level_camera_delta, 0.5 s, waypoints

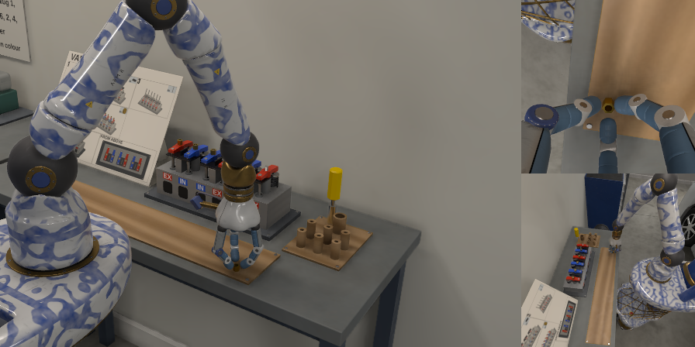R -23 711 1088, 0 100 0, 77 0 64, 17, tips 0 -17 147, 14 8 147, -14 8 147. Base. Camera 737, 2 43 90, 100 -4 0

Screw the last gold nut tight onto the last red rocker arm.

R500511500500500499499t500501500i499500500m501499500 B500500500
